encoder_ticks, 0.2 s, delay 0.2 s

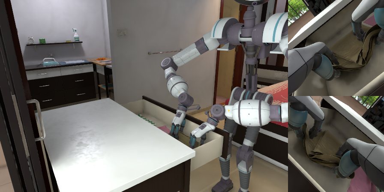R joints 57 47 -91 109 9 -53 75, 549 -111 723, 2 1 -100, 97 26 3, 23, tips 21 37 152, 29 81 152, 6 81 154. L joints 45 40 -76 107 6 -61 69, 555 63 718, 3 -1 -100, -98 17 -3, 16, tips 21 -40 153, 30 -76 154, 6 -76 154. Torso joints 547. Base. Camera 1387 784 1394, -51 -80 -30, -84 55 -3
2701,2585,1013,3292,2151,1447,2899,23,21,37,152,29,81,152,6,81,154,2563,2501,1182,3271,2114,1350,2838,16,21,-40,153,30,-76,154,6,-76,154,547,0,0,2048

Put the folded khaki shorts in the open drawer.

2705,2587,1012,3297,2165,1443,2893,38,21,26,152,30,87,154,6,88,154,2574,2503,1172,3275,2129,1345,2841,23,21,-35,153,30,-80,154,6,-80,154,547,0,0,2048
